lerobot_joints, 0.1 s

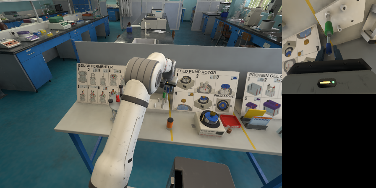R joints 104 40 74 -1 44 3, -117 -699 938, -10 -35 -93, 96 -27 0, 29. Torso joints 412. Base. Head -80 37. Camera -62 64 1458, 14 -78 -60, -98 -17 0
{"j1.pos": 104.0, "j2.pos": 40.0, "j3.pos": 74.3, "j4.pos": -1.3, "j5.pos": 44.1, "j6.pos": 2.5, "grip.pos": 27, "t1.pos": 412.3, "forward.pos": 0.0, "left.pos": 0.0, "turn_left.pos": 0.0, "pan.pos": -80.1, "tilt.pos": 37.2}

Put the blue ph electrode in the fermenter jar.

{"j1.pos": 104.0, "j2.pos": 40.2, "j3.pos": 74.5, "j4.pos": -1.3, "j5.pos": 43.9, "j6.pos": 2.5, "grip.pos": 27, "t1.pos": 412.2, "forward.pos": -0.1, "left.pos": 0.0, "turn_left.pos": 0.0, "pan.pos": -80.0, "tilt.pos": 37.2}
